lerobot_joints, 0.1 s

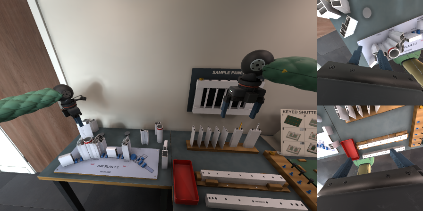R joints 111 64 -91 124 -73 100 -119, 596 -299 373, 0 0 -100, 0 -100 0, 110. L joints 89 77 -86 106 91 -88 -5, 703 541 209, 7 -5 -100, -56 -83 0, 45. Torso joints 607. Base. Camera 151 8 636, 89 6 -46, 7 -100 0
{"right_j1.pos": 110.8, "right_j2.pos": 64.3, "right_j3.pos": -90.9, "right_j4.pos": 124.2, "right_j5.pos": -72.6, "right_j6.pos": 99.5, "right_j7.pos": -118.7, "right_grip.pos": 100, "left_j1.pos": 88.7, "left_j2.pos": 77.2, "left_j3.pos": -85.8, "left_j4.pos": 106.4, "left_j5.pos": 90.8, "left_j6.pos": -87.6, "left_j7.pos": -5.1, "left_grip.pos": 41, "t1.pos": 607.4, "forward.pos": 0.0, "left.pos": 0.0, "turn_left.pos": 0.0}

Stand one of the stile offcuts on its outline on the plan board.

{"right_j1.pos": 110.8, "right_j2.pos": 64.4, "right_j3.pos": -90.8, "right_j4.pos": 124.3, "right_j5.pos": -72.6, "right_j6.pos": 99.5, "right_j7.pos": -118.7, "right_grip.pos": 100, "left_j1.pos": 88.5, "left_j2.pos": 73.7, "left_j3.pos": -87.1, "left_j4.pos": 99.7, "left_j5.pos": 89.3, "left_j6.pos": -84.0, "left_j7.pos": 2.2, "left_grip.pos": 41, "t1.pos": 607.4, "forward.pos": 0.0, "left.pos": 0.0, "turn_left.pos": 0.0}
